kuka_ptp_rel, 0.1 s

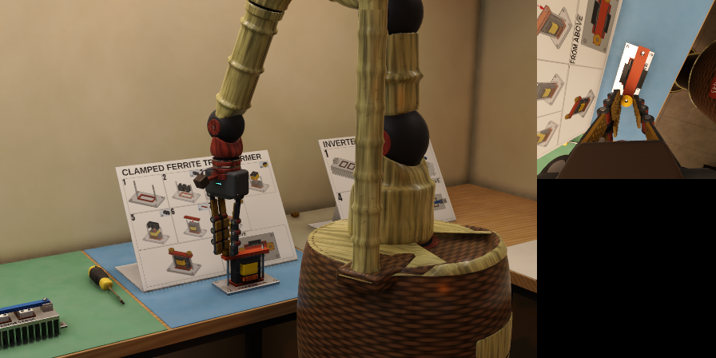R joints 0 4 42 110 -1 23 90, 445 1 904, 0 -1 -100, -100 -2 0, 23. Torso joints 266. Base. Camera -587 1155 1420, 60 -76 -23, -78 -62 0

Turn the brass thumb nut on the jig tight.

PTP_REL {A1 0.13, A2 -0.08, A3 -0.01, A4 0.03, A5 0.48, A6 0.03, A7 12.32}
GRIP(18.5)
